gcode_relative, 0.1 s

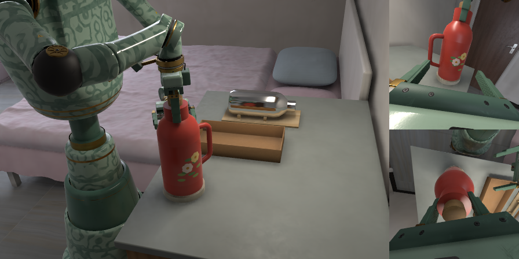R 401 -146 263, 1 0 -100, -39 92 0, 65. L 335 4 139, 41 -91 -1, -91 -41 0, 110. Base. Camera 736 -975 729, -28 81 -51, 95 29 -7

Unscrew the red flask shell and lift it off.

T1 G91 G1 X0.0 Y0.1 Z0.0 A-0.4 B0.1 C11.6 S54.7
